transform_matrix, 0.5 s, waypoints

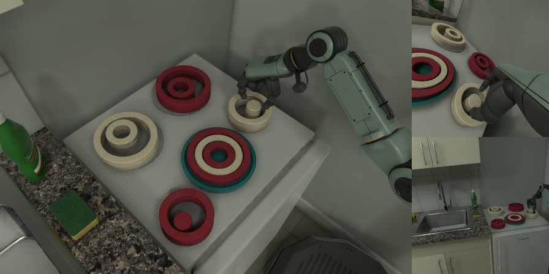R 587 -110 943, 0 0 -100, 99 10 0, 32, tips 19 21 149, 19 91 150, 8 52 89, -14 48 79. Base. Camera 358 485 1614, 32 -49 -81, -81 -59 3
matrix: -0.104 0.995 0.002 0.587 0.995 0.104 0.005 -0.110 0.004 0.002 -1.000 0.943; gripper: 0.032; thumb: 0.019 0.021 0.149; index: 0.019 0.091 0.150; middle: 0.008 0.052 0.089; ring: -0.014 0.048 0.079
base: 0.000 0.000 0.000

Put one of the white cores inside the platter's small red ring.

matrix: -0.103 0.995 -0.006 0.587 0.995 0.103 -0.002 -0.110 -0.001 -0.006 -1.000 0.927; thumb: 0.019 0.022 0.149
base: 0.001 0.000 0.000
